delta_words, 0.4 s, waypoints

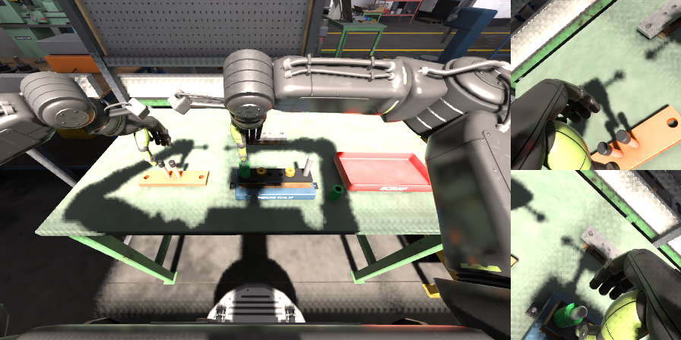R -32 289 334, 0 100 -1, -8 1 100, 44, tips 15 17 124, 21 76 126, 4 76 125, -12 77 122, -28 79 110. L -266 320 359, 7 100 0, -5 0 -100, 66, tips 15 -6 124, 21 -87 126, 4 -87 125, -12 -88 122, -28 -89 109. Base. Head 0 48. Camera 448, 0 74 67, 100 0 0

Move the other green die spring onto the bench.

R right 1 down 65 near 3 tipaway 0 open 1t500500500i500500500m500500500r500500500l500500500 L right 0t500500500i500500500m500500500r500500500l500500500 B500500500 E500499
